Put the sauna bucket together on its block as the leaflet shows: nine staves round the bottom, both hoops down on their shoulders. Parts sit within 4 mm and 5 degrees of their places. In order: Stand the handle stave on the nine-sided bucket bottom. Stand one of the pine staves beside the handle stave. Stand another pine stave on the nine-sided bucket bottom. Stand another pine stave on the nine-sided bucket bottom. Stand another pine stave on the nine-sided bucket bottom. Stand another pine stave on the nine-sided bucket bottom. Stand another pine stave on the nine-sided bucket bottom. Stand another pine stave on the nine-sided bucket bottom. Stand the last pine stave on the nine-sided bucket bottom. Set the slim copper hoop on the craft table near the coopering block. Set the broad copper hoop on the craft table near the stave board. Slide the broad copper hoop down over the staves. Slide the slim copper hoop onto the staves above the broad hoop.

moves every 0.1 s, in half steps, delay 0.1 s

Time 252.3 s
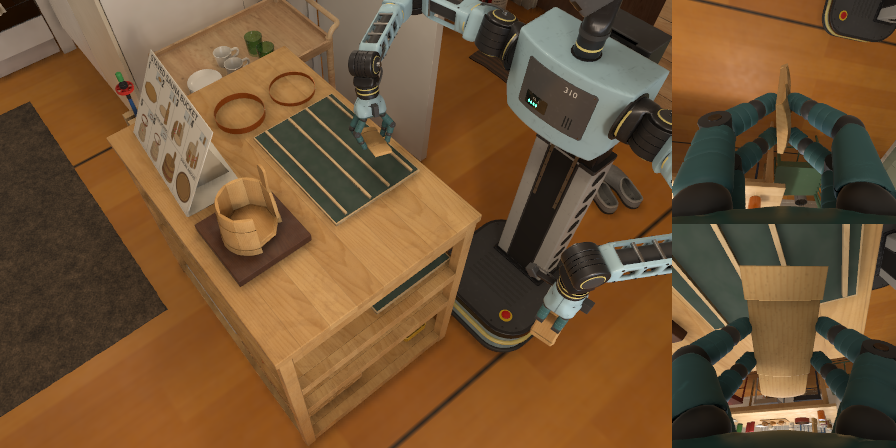C556 R511791518510595469595501533052t519466631i519534631m481533631r481466631e542733602 L599777375503600503568496573004t519509631i519489631m481489631r481509631e671726393

R586472388473524492500
R586472388473522492500
R586472388472522494500e467482457
R588474388472522495500e463478451
R588474388472524495500
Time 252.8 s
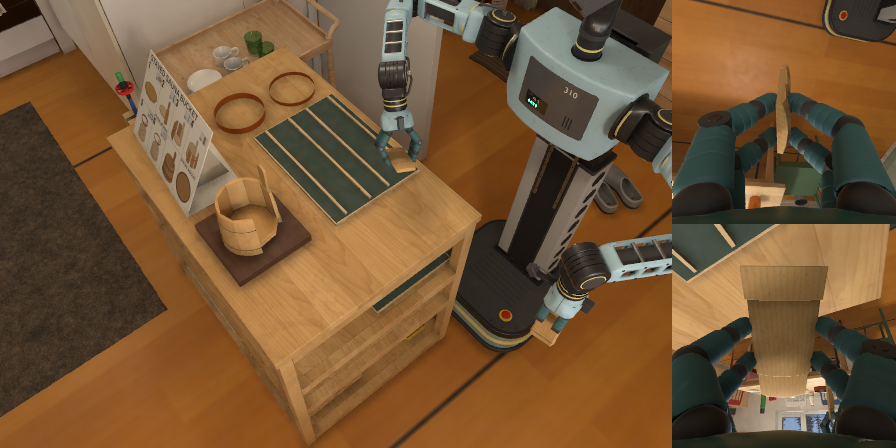C556 R528785495508588453599501517052t519466631i519534631m481533631r481466631e537731597 L599777375503600503568496573004t519509631i519489631m481489631r481509631e671726393

R588474388472524495500
R584474393474522496500
R579474400475520499500
R565480420479516498500
R551484440483512500500
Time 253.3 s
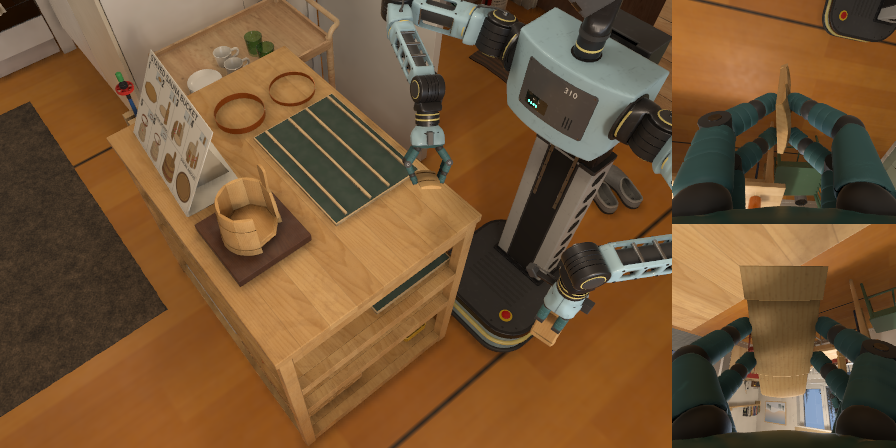C556 R543780473500579438600501501052t519466631i519534631m481533631r481466631e528727582 L599777375503600503568496573004t519509631i519489631m481489631r481509631e671726393

R533490465
hold
R508496497496500499500
hold
hold
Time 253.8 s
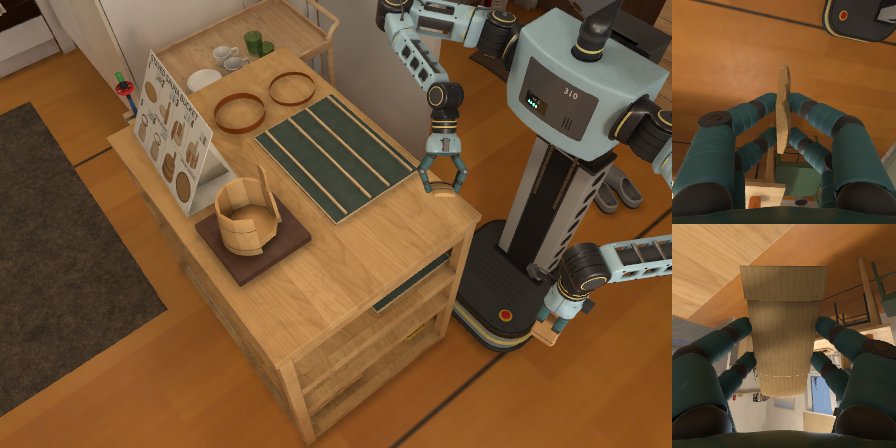C556 R550778465497574433600500495052t519466631i519534631m481533631r481466631e525726573 L599777375503600503568496573004t519509631i519489631m481489631r481509631e671726393

hold
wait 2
R501500503
R500502504
hold
hold
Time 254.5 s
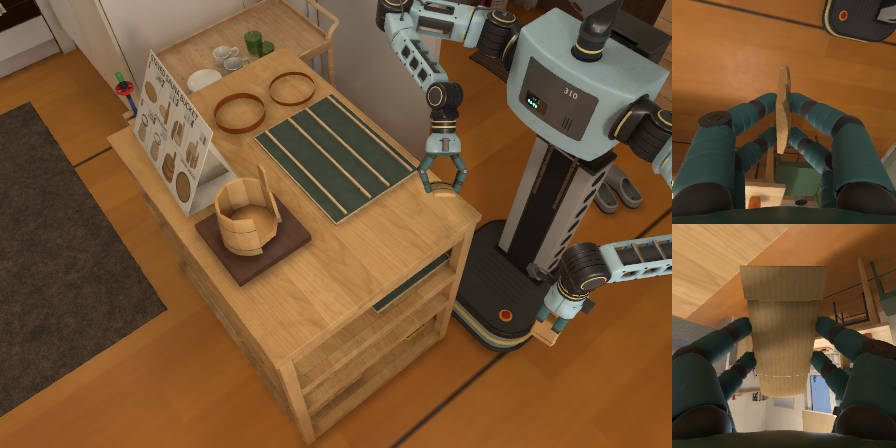C556 R550778465497574433600500496052t519466631i519534631m481533631r481466631e526726574 L599777375503600503568496573004t519509631i519489631m481489631r481509631e671726393

hold
B500501499
B499505493
B498512483
B497522470
R505498498 B497531457
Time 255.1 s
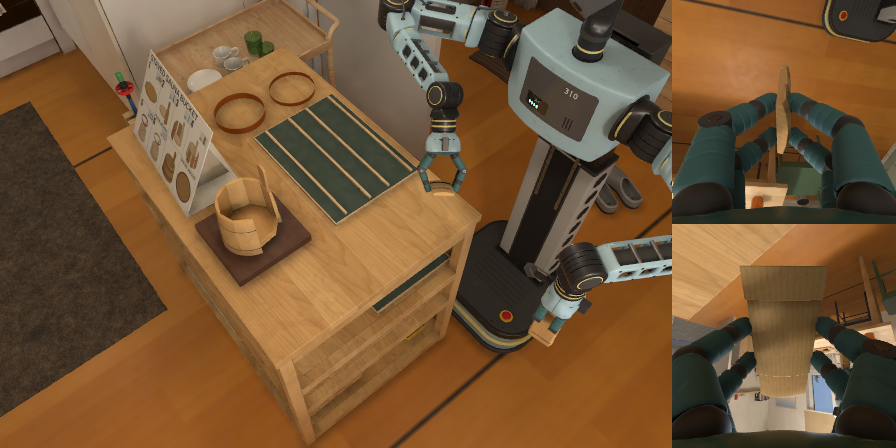C556 R550779467496574433600500494052t519466631i519534631m481533631r481466631e529726575 L597777375503600503570496572004t519509631i519489631m481489631r481509631e670726391

B496540446
B495546437
B495551430
B495555424
B495557421
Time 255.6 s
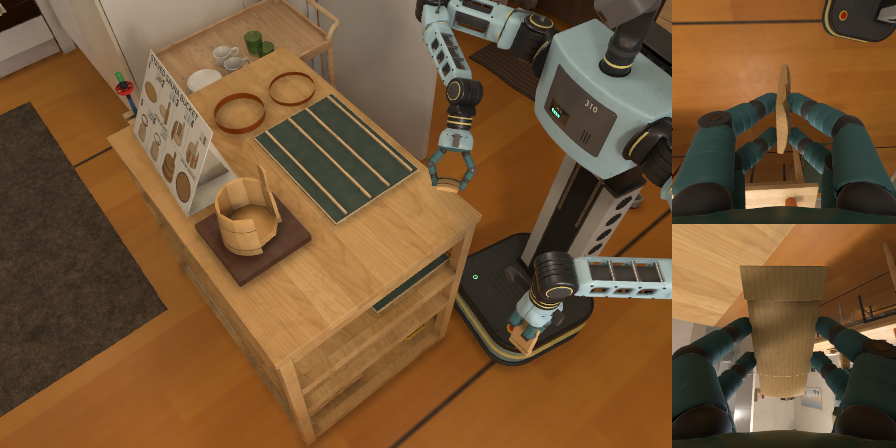C556 R556778469482574435596500474052t519466631i519534631m481533631r481466631e556726580 L583777370504600502583496556004t519509631i519489631m481489631r481509631e658726371

B495557421
B496556423
B496553427
B496549433
B495543442
